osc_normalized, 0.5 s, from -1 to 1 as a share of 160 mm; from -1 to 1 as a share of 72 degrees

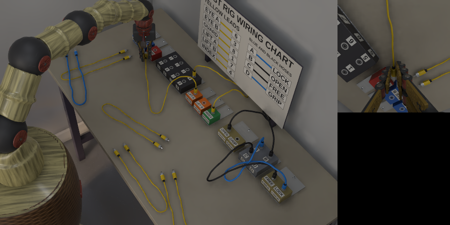R 520 623 55, 2 12 -99, -99 14 -1, 13. Base. Camera 354 -866 1502, 11 62 -78, 99 -17 1

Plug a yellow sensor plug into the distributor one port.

[0.080, -0.010, 0.237, -0.230, -0.165, 0.224, 1.00, 0.000, 0.000, 0.000]
